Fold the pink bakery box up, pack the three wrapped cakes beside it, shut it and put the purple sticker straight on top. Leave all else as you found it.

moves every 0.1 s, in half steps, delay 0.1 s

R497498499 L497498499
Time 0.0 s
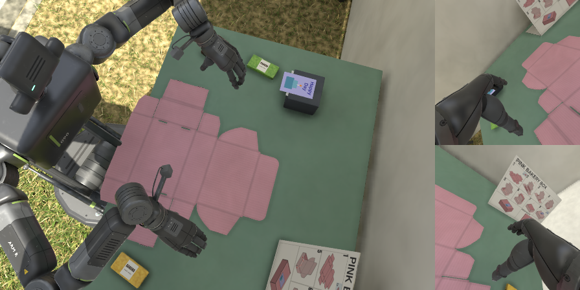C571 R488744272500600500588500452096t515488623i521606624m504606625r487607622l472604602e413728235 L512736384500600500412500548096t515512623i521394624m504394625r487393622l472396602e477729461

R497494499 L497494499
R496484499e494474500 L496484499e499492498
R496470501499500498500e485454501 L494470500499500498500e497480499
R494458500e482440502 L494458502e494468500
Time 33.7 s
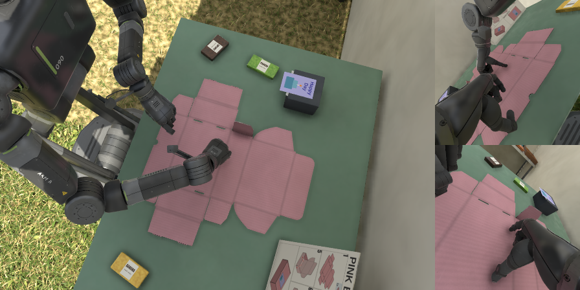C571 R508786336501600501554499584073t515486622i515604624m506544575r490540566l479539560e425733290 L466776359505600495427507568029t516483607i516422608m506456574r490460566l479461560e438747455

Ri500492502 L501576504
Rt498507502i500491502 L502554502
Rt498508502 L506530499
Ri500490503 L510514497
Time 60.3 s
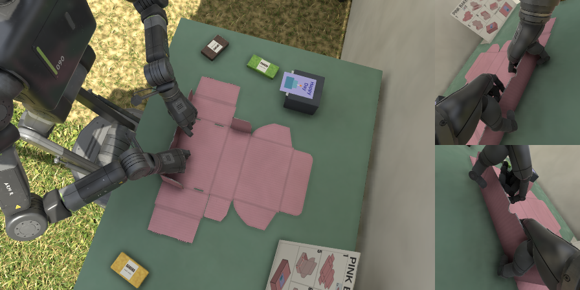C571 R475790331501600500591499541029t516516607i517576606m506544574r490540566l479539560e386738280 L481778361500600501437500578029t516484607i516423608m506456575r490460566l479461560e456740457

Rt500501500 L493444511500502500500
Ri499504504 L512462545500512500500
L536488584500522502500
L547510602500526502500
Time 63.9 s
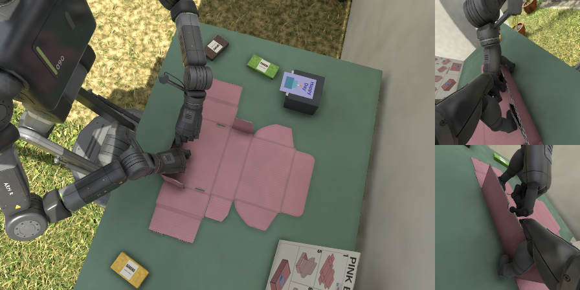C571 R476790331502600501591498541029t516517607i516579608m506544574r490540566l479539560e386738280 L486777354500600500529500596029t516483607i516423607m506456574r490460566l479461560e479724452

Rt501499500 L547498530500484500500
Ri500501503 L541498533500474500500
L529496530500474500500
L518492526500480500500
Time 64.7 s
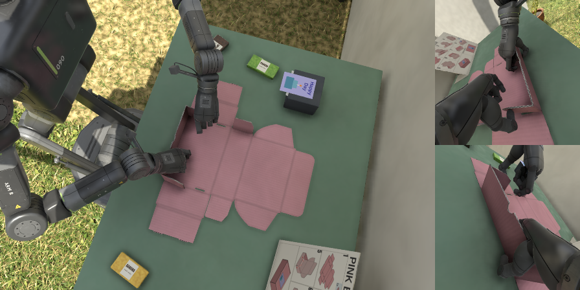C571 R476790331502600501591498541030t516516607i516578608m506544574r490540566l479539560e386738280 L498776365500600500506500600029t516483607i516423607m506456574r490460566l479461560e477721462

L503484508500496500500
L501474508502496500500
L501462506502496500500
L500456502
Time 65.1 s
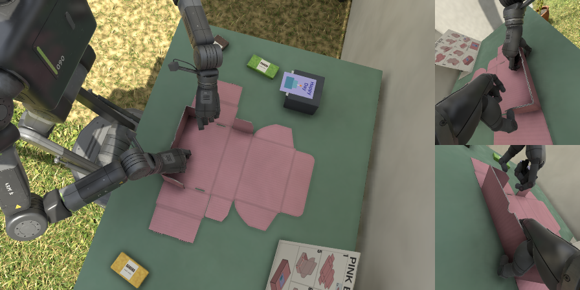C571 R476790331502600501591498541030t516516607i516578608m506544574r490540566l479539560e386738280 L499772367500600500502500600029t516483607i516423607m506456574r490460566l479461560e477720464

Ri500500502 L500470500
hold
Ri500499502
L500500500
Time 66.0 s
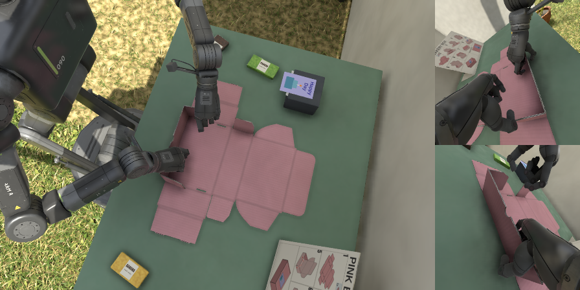C571 R474786331500600500591500540028t515517606i516577609m506544574r490540566l479539560e386737280 L498766361500600500501500600029t516483607i516423607m506456574r490460566l479461560e480719460

R486440504 L500504456498506500500
R485442506 L499510464498510500500
R485440506 L500516472500514500500
R488442500500498500500 L499522478500518500500
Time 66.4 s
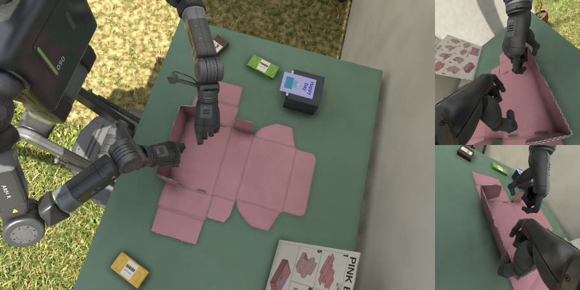C571 R471773332500600500591500540029t515517607i516577608m506544574r490540566l479539560e386735277 L499768352499600500506500600029t516483607i516423607m506456574r490460566l479461560e482720451

R496460470502486498500 L499526482500518500500
R503480437503472495500 L500528484498516500500
R507488418505464495500 L498534488498512500500
R508490416507464495500 L497542492500508500500
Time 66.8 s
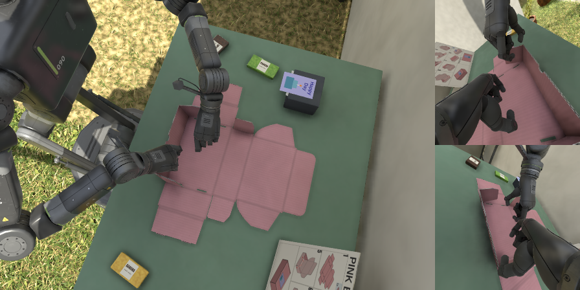C571 R471766323502600501585498553029t515517607i516577608m506544574r490540566l479539560e386728268 L499774348499600500519501598029t516483607i516423607m506456574r490460566l479461560e483721445

R508492416507466495500 L500550498
R509492418507466495500 L500554502500502498500
R508494416507464495500 L498550502
R508498416507464495500 L498542502
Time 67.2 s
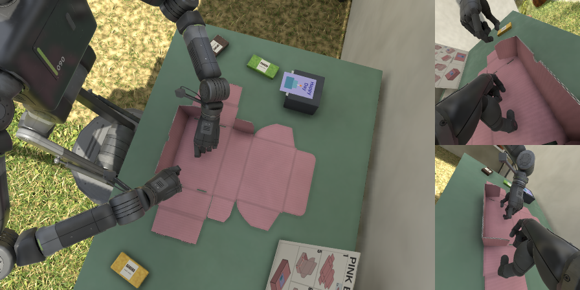C571 R473765305505600507568492573029t515517607i516577608m506544574r490540566l479539560e384714257 L498785347499600500522500598029t516483607i516423607m506456574r490460566l479461560e481724442

R509502418505464495500 L498536502
R509504418505464493500 L498528502
R507514424505468493500 L500514502
R507530432505474495500 L499516504t499501500
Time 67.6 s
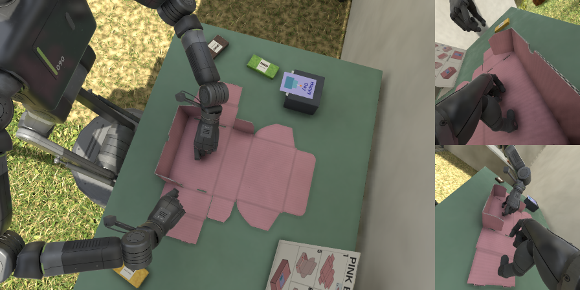C571 R475765287507599513547485587029t515517607i516577608m506544574r490540566l479539560e387711255 L498790347500600500521500598028t517483606i516423607m506456574r490460566l479461560e479727440

R509560446502484498500
R509578462500494500500
R503558481 Li500499501
hold
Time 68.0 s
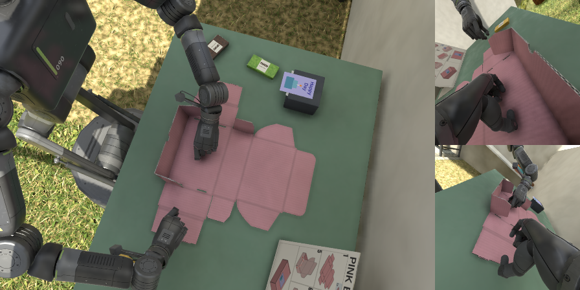C571 R476778277507598516538482591029t515517607i516577608m506544574r490540566l479539560e394716259 L498790347500600500521500598028t516483606i516423607m506456574r490460566l479461560e479727440

R502500500 Lt499501501
hold
R504502499
R512524496500496500500 Lt498502501i499499502
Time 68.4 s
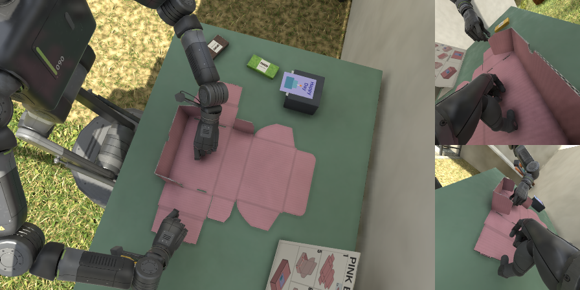C571 R476779276507599516538483591029t515517607i516577608m506544574r490540566l479539560e395717260 L498790347500600500521500598028t517483607i516423607m506456574r490460566l479461560e479727440

R517544494500494500500
R514546496 Li499498502
R506536499
R503522504 Lt498501500
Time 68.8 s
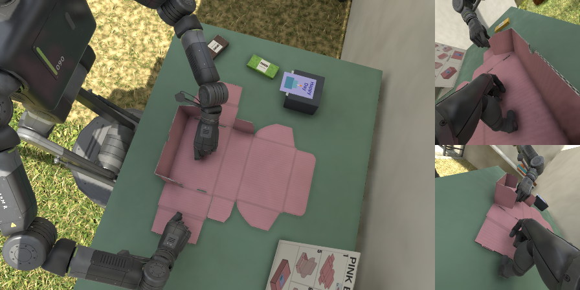C571 R478788275506598516536483592029t515517607i516577608m506544574r490540566l479539560e400720263 L498790346500600500521500598029t517484607i516424608m506456574r490460566l479461560e479727440

R503510508 Li499497501
R506504511 Li499496501
R506504517t501500500
R504504518
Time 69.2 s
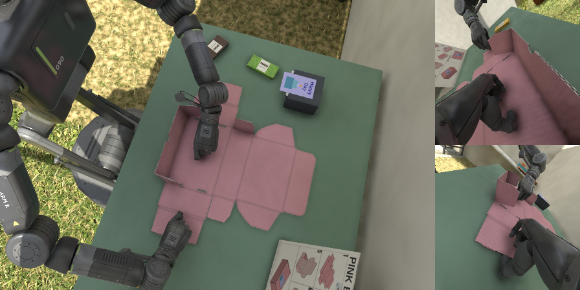C571 R479789277507599515536483592029t515517607i516577608m506544574r490540566l479539560e401722264 L498790346500600500521500598029t516484607i516423607m506456574r490460566l479461560e479727440

R504502516502500500500
R501494510514498496500
R501484506525498494500
R501474506523500495500 Li499496501
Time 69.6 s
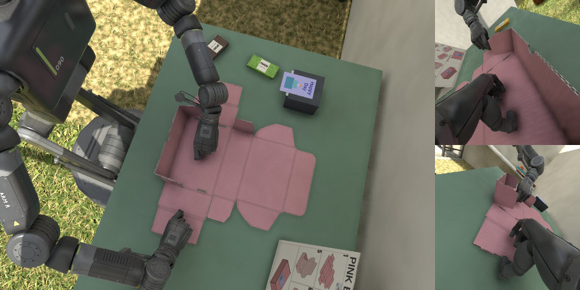C571 R479788278508598521535478591031t516515607i516577608m506544574r490540566l479539560e401722265 L498790346500600500521500598029t516484607i516423607m506456574r490460566l479461560e479727440

R504466512
R505462520t500503499 Li499496502
R508458527 L501516506
R511458537500500500500t501504498 Lt498500501
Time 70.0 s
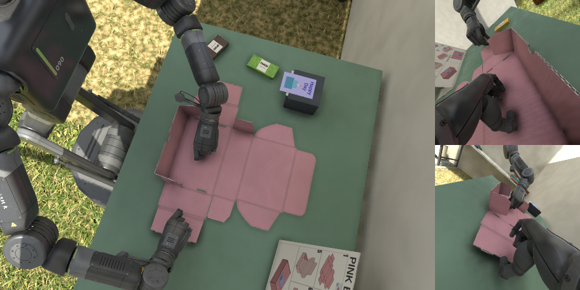C571 R479781279510596527535471589032t516514608i516577608m506544574r490540566l479539560e400722264 L498790346500600500521500598030t516484607i516422607m506456574r490460566l479461560e479727440

R514462544496500503500
R515468550492498503500t500505498 Lt499500500
R514476555490498503500
R513488549e504496497 Lt499500500
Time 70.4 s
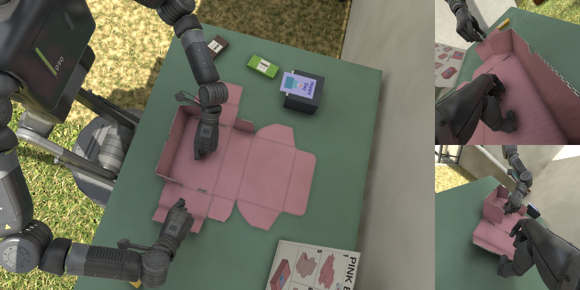C571 R482773285509597522535476591028t517517606i516577608m506544574r490540566l479539560e398719262 L498790347500600500521500598030t515484607i516422607m506456574r490460566l479461560e479727440

R509498533500500502500
R502506502t500499500 Li499498501
R494514471505500503500t500498501 Li500498502
R487522447514500500500t499497501
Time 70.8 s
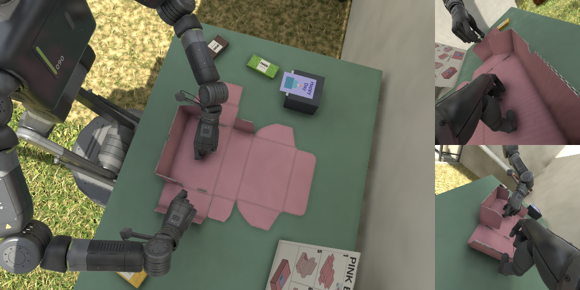C571 R482771288508598520536478591026t517520605i516577608m506544574r490540566l479539560e399718261 L498790347500600499521501598030t515483607i516422607m506456574r490460566l479461560e479727440

R483532438522500495500
R484554444523500493500 Lt500500501
R491570463520500495500t500499500 Li499499502
R502552502
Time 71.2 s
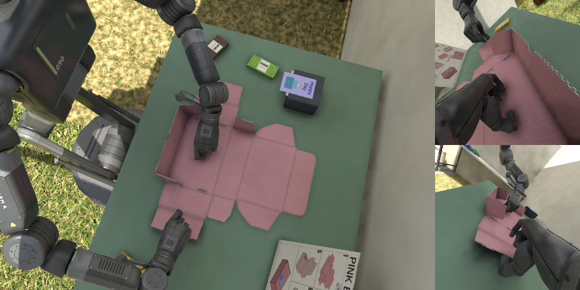C571 R479781277511593534534464587028t516517606i516577608m506544574r490540566l479539560e400721263 L498790347500600499521501598030t516484607i516422608m506456574r490460566l479461560e479727440

R511520535502500500500
R512490539 Li499499501
R508466529498500500500
R511440533496500501500
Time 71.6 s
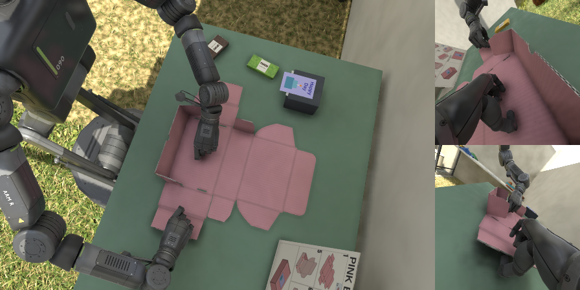C571 R481783282512592537534461586029t516517607i516577608m506544574r490540566l479539560e403724267 L498790347500600499521501598030t516484607i516422608m506456574r490460566l479461560e479727440

R515422546492500503500e476476473
R519416562488500504500
R522424574484500504500 Lt499500500
R526438585482500504500 Lt500499500
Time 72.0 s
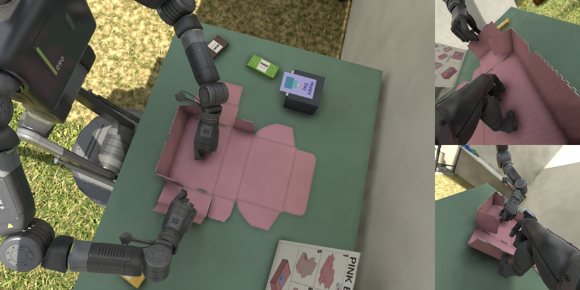C571 R484768293510595530535468588029t516517607i516577608m506544574r490540566l479539560e399720262 L498790347500600500521500598030t516484607i516422607m506456574r490460566l479461560e479727440

R529452589483500506500 Lt500499500
R530468595485500506500 Lt500499500
R529484593488500504500 Lt500501500
R526494583 Lt500501500
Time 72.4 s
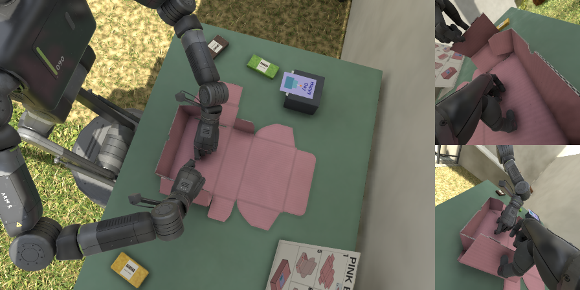C571 R489759312506598518536481592029t516516607i516577608m506544574r490540566l479539560e405718263 L498790347500600499521501598029t516483607i516422607m506456574r490460566l479461560e479727440

R522502570502500500500
R518512558510500497500
R515520548518500496500
R509528535525500492500 Li500499502
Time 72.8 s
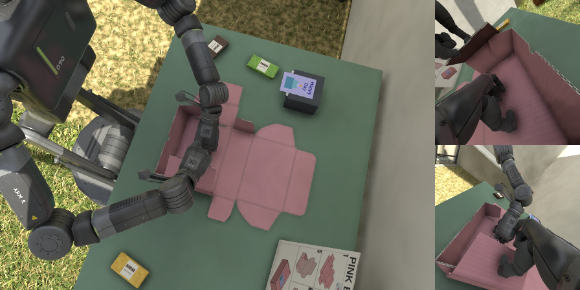C571 R493760326507598521535478591029t516517607i516577608m506544574r490540566l479539560e412722268 L498790346500600499522501598029t516483606i516422607m506456574r490460566l479461560e479727440

R505524520527502492500t500499500
R499494494519500493500 Lt501501501
R492462469510500497500
R484454446e479472465
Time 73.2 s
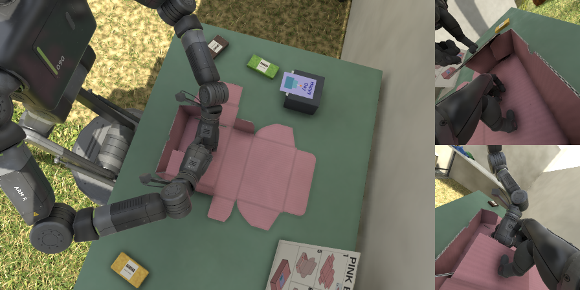C571 R494761329511593535534463586029t516517607i516577608m506544574r490540566l479539560e410727272 L498790346500600499521501598029t516483607i516422608m506456574r490460566l479461560e479727440

R480462432502500500500 Lt500502501i499499502
R479476426t501499500 Lt500502500
R480490428
R483500434
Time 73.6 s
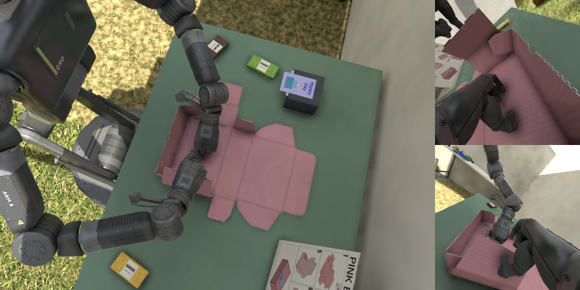C571 R490754314512592537534461586030t516516607i516577608m506544574r490540566l479539560e404722265 L498790346500600499521501598029t516484607i516423608m506456574r490460566l479461560e479727440

R486506441
R487510451t499501500 Li499498501
R488508461
R492500469498500502500
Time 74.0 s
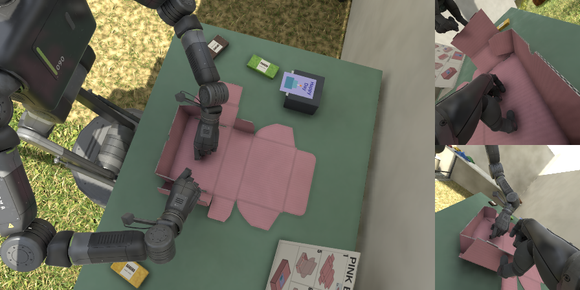C571 R486755302512592537534461586030t516516607i516577608m506544574r490540566l479539560e400720262 L498790346500600499522501598029t516484607i516423608m506456574r490460566l479461560e479727440

R495486478494500503500
R498470484484500504500
R499462490479500507500 Lt501501500
R501472496484500504500
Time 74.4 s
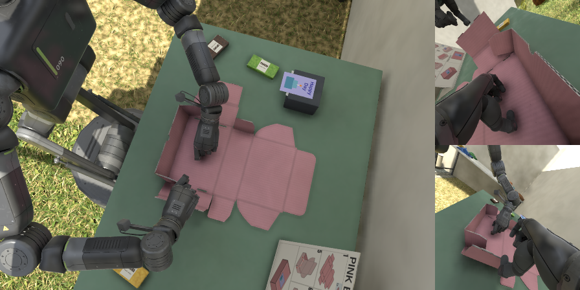C571 R485752297510595530535468588029t516517607i516577608m506544574r490540566l479539560e399717260 L498790346500600499521500598029t516484607i516423607m506456574r490460566l479461560e479727440

hold
hold
Lt501501501i499498502
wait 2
R501500504
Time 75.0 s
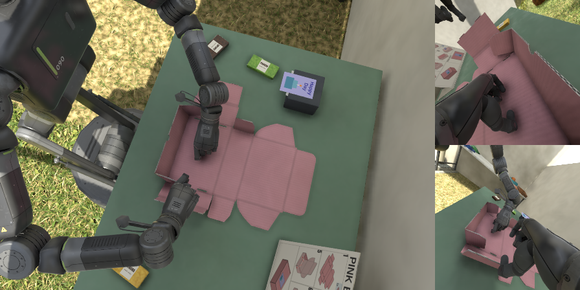C571 R485749297509596526535473590029t516517607i516577608m506544574r490540566l479539560e399714258 L498790346500600499522501598029t516483607i516423608m506456574r490460566l479461560e479727440

hold
Li499497501
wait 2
R542498480496506503500 Lt501502500
R581500460494512503500
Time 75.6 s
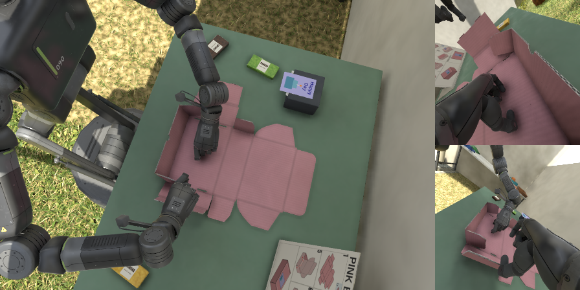C571 R485749297509596526535473590029t516517607i516577608m506544574r490540566l479539560e399714258 L498790346500600499522500598029t516483607i516422607m506456574r490460566l479461560e479727440

R597504456492514503500e583488519
R589512461492512503500
R574528469492512501500
R556552484492510501500 Li499498502
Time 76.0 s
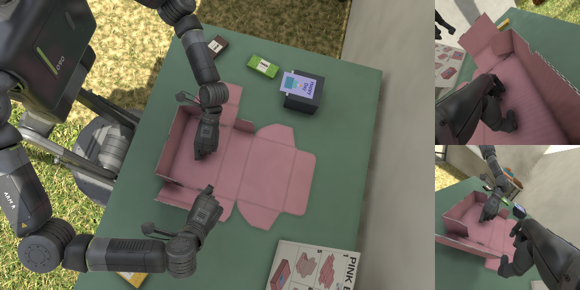C571 R503751288508597521544477587029t516517607i516577608m506544574r490540566l479539560e415712262 L499790346500600500522500598029t516483607i516422607m506456574r490460566l479461560e479727440

R538576497494508501500
R525592509496506501500
R518604514496506501500
R514600514496506501500
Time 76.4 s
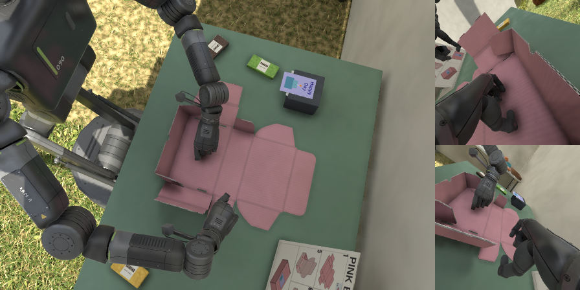C571 R512766286508598517549481585029t516517607i516577608m506544574r490540566l479539560e425715270 L499790346500600499522501598029t516484607i516423607m506456574r490460566l479461560e479727440

R508560511
R503522506498502498500
R500500500
hold
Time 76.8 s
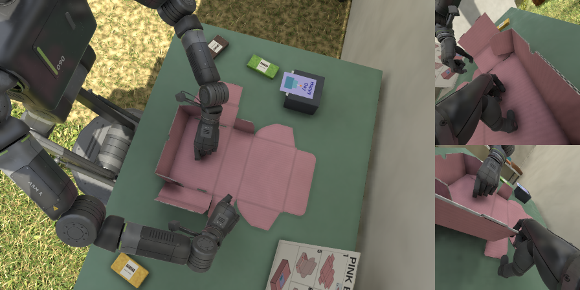C571 R514780288509598515552482584029t516517607i516577608m506544574r490540566l479539560e428719276 L499790346500600499522501598029t516484607i516423607m506456574r490460566l479461560e479727440

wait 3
R500498500
hold
Lt500502501
Li499497502
hold
R502510502
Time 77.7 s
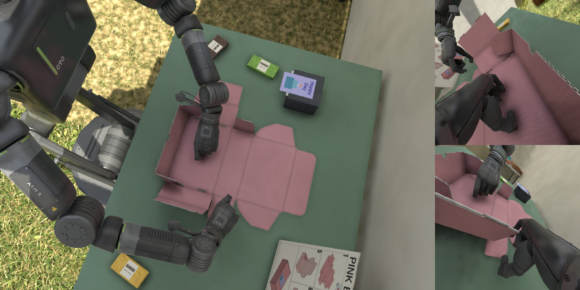C571 R514780288509598515552482584029t516517607i516577608m506544574r490540566l479539560e427719275 L499790346500600499521501598029t516484607i516423608m506456574r490460566l479461560e479727440

R502532502
R502544502
R500542502498498500500
R501530504
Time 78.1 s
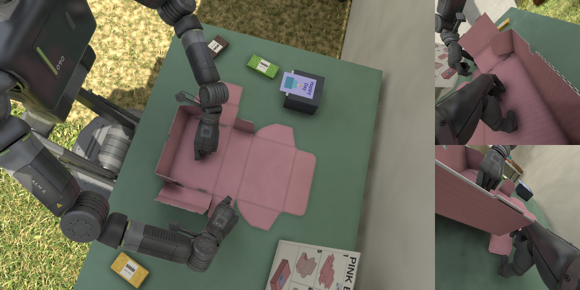C571 R514786288509598515552482584029t516517607i516577608m506544574r490540566l479539560e430720278 L499790346500600499521501598029t516484607i516423608m506456574r490460566l479461560e479727440

R503516506 Lt499502500
R503506508
R504504514 Li499497501
R504504518
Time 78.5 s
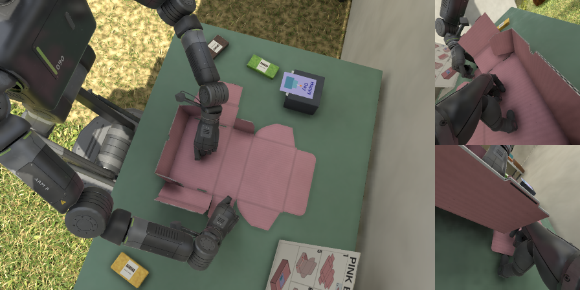C571 R515789289509599514551483584029t515517607i516577608m506544574r490540566l479539560e432720281 L498790346500600499521501598029t516484607i516423608m506456574r490460566l479461560e479727440

R504502516t501499500
R502498514510500499500
R502490512522500495500 Lt499502501
R501482510525500492500t502502499
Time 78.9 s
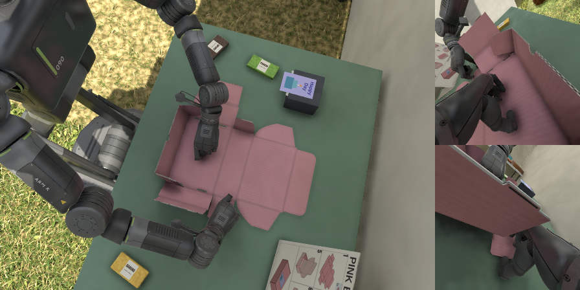C571 R515789290510598518551480584031t514515607i516577608m506544574r490540566l479539560e433721281 L498790346500600500521500598029t516484607i516423607m506456574r490460566l479461560e479727440

R504472514518500495500
R505464520t503503499
R506460525t504504498e477504481 Lt499501500
R506462531500500500500e477504481
